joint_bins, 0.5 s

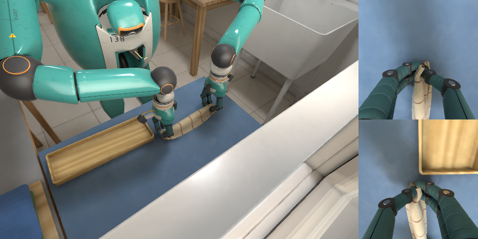R joints 76 33 -78 93 -106 80 76, 424 -38 26, -1 0 -100, -100 1 1, 0, tips 0 -8 146, 12 4 147, -12 4 148. L joints 68 55 -76 105 -106 76 66, 416 183 19, 0 0 -100, 100 0 0, 0, tips 0 9 145, 12 -3 147, -12 -5 145. Torso joints 483. Base. Camera 775 -249 615, -49 38 -78, 57 82 5

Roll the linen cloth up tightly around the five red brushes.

138 135 136 139 139 139 132 0 128 128 128 128 128 128 128 128 128 138 137 136 140 141 140 130 0 128 128 128 128 128 128 128 128 128 128 128 128 128
